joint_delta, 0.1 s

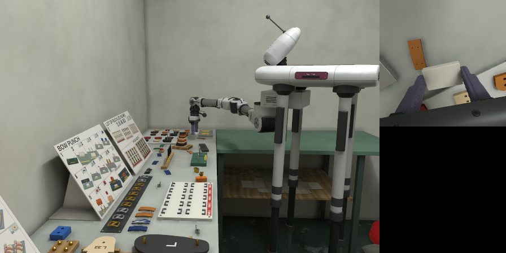R joints 46 99 -100 43 -76 89 -15, 870 -291 60, 0 0 -100, -19 98 0, 59. Torso joints 549. Base. Camera -300 1601 516, 53 -83 -18, -84 -54 -1

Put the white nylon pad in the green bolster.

R546540521617519516552490 B500500500
